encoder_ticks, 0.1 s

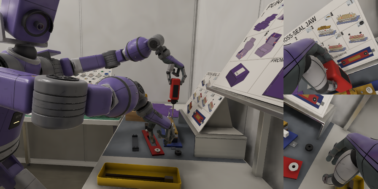R joints 111 20 -92 93 47 -69 84, 585 41 102, 0 16 -99, 100 1 0, 31, tips 14 24 124, 23 69 125, 6 69 125, -10 40 66. L joints 134 44 -87 73 72 -78 40, 668 283 311, 0 1 -100, -98 -19 0, 35, tips 9 -22 124, 24 -72 125, 7 -73 126, -10 -43 56. Torso joints 396. Base. Camera 549 -587 382, -6 99 -16, 100 6 2
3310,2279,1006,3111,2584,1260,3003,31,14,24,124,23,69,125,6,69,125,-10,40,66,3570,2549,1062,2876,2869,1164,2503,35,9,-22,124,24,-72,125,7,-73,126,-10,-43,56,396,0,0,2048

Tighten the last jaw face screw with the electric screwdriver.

3311,2279,1007,3112,2585,1258,3004,31,15,24,124,24,70,125,6,70,125,-10,40,66,3552,2555,1052,2907,2873,1197,2509,20,15,-59,110,22,-54,120,6,-53,118,-10,-43,56,396,0,0,2048
